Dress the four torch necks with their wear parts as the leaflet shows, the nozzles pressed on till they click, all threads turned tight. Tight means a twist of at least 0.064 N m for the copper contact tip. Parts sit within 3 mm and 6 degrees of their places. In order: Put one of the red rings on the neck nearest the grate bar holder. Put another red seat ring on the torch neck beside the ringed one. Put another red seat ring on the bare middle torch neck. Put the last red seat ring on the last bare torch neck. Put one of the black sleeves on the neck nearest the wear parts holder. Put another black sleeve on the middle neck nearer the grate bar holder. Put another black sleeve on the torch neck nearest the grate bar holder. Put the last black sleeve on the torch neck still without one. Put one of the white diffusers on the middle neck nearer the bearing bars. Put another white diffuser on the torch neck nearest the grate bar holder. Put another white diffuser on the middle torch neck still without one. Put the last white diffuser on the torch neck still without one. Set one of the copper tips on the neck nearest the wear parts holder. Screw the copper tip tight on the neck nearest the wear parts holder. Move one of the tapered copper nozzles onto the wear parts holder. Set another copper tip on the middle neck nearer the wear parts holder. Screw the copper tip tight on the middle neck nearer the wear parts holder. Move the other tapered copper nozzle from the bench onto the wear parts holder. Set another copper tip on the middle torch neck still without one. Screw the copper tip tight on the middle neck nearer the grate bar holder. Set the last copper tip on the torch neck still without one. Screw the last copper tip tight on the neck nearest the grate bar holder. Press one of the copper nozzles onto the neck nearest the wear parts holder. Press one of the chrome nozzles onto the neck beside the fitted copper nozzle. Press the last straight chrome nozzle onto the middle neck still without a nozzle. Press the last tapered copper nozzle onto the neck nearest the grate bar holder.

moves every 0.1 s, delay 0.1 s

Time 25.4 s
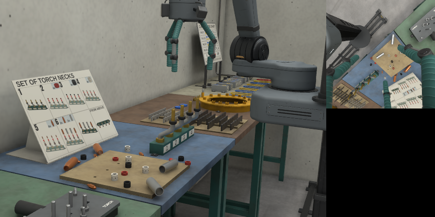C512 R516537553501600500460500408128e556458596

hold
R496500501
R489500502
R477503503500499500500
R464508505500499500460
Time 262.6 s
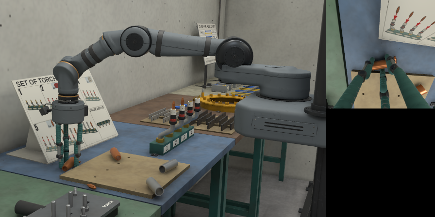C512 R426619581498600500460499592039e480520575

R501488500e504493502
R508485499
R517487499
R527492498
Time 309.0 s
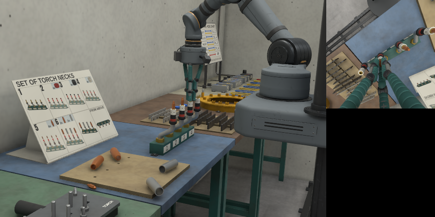C512 R527578664499600500466500406009e563477625

R500500500500553500500
R500500500500553501500
R500500500500554501500
R500500500500554500500
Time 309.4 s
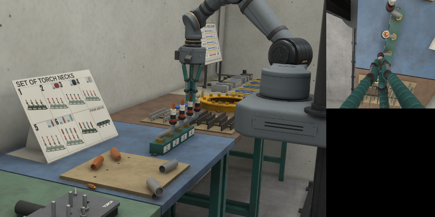C512 R527578664500600500408500460009e563478625

R500500500500553500500
R500500500500553500500
R500500500500553500500
R500500500500554500500e501502500
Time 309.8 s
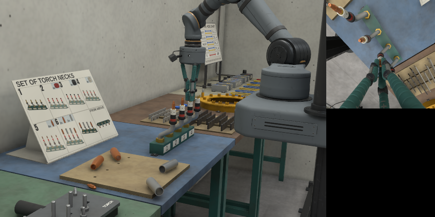C512 R527578664500600499408500539009e562477625

R500500500500553501500
R500500500500553501500
R500500500500553500500
R500500500500553500500
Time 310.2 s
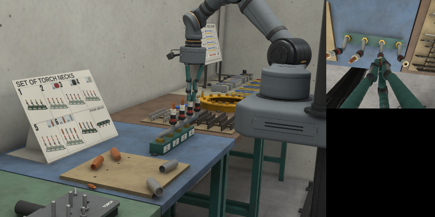C512 R527578664499600499465500594009e563477625

R500500500500554500500e501502500
R500500500500550500500
R500500500500531500500
hold
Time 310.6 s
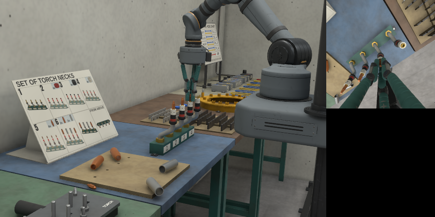C512 R527578664499600500538501593009e563477625

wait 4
R500501500
hold
hold
R500501500500522500500
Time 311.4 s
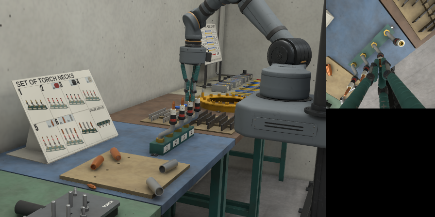C512 R527578664500600500541501591009e563477625

R500501500500539500500
R500501500499528500500
R500501500499510500500
hold
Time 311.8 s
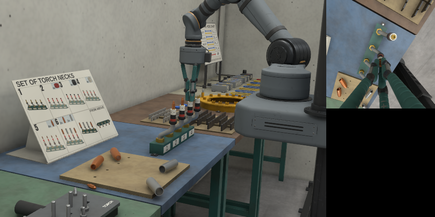C512 R527578664500600499572501569009e562477625

hold
R500501500500500500510
R500501500500500500508
hold
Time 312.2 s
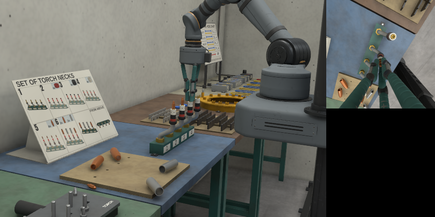C512 R527578663500600499573501569013e562477625

hold
R500500501500489500500
R500500501500471500500
R500500500500458500500
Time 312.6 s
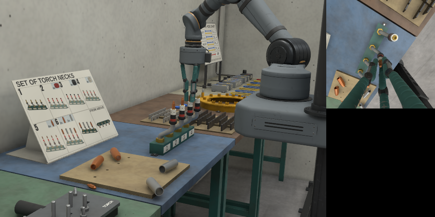C512 R527578664500600499563501578017e562477625

R500500499500455500500
R500500500500455500500e503503499
R500500500500454500500
R501500500500464500500
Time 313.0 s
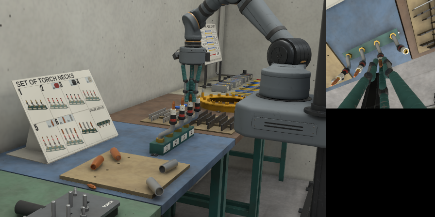C512 R527578664500600499500501600017e562478625

R500500500500483500500
hold
hold
R500500500500500501483
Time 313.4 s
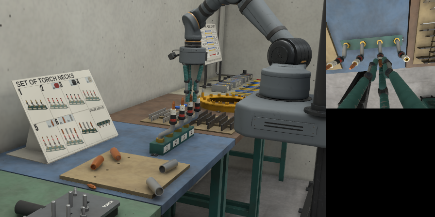C512 R527578664500600499476501597017e563478625

R500500500
hold
hold
hold
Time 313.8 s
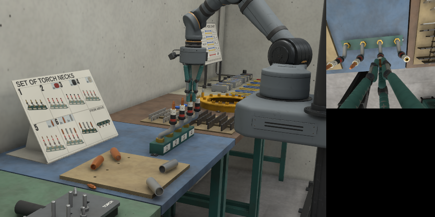C512 R527578664499600499476501597009e563478625

hold
R500500500500504500500
R500500500500522500500
R500500500500537500500
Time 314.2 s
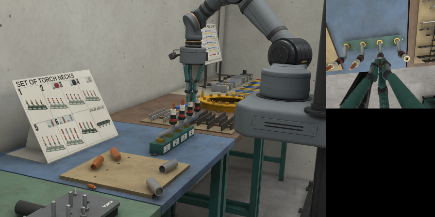C512 R527578664499600499483501598009e563478625

R500500500500527500500
R500500500500510499500
hold
R500500500500500500500
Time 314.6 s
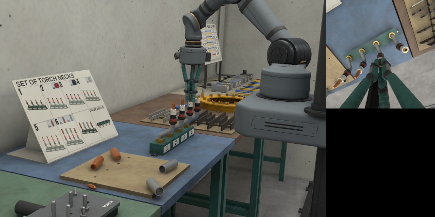C512 R527578664500600499515501599009e563477625

hold
R500500500500503500500
R500500500500521500500
R500500500500537500500
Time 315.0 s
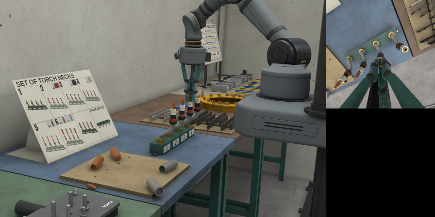C512 R527578664500600499521501598009e562477625

R500500500500528500500
hold
hold
hold
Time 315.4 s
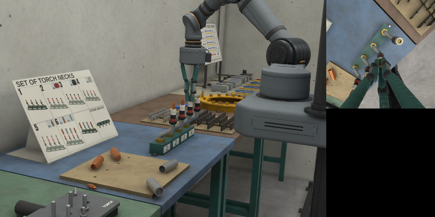C512 R527578664500600499550501587009e562477625

R500500500500522500500
R500500500500540500500e501502500
R500500500500529500500
hold
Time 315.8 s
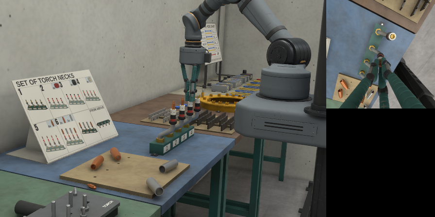C512 R527578664500600499577500564010e562477625

hold
hold
R500500500500501500524
hold
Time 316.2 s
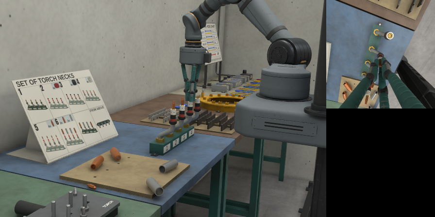C512 R527578664500600500579500561010e563477625

hold
hold
hold
hold
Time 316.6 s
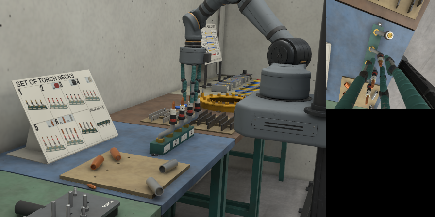C512 R527578664500600500579500561034e562477625

hold
hold
R500500500500477500500
R500500500500455500500
R500500500500448500500
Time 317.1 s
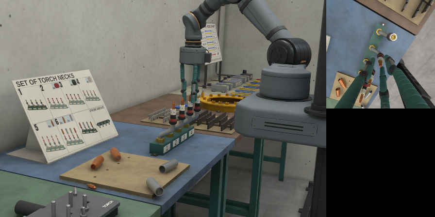C512 R527578664500600500563501578034e563477625

R500500500500448500500
R500500500500448500500
R500499500500451500500e502503500
R500492500500470500500
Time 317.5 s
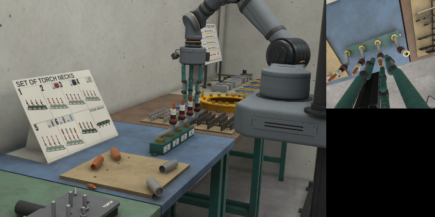C512 R527578664500600500489500599034e562477625

R501483500500489500500
R500472499500497500500
R498466496501497499517
R492471487501495498500
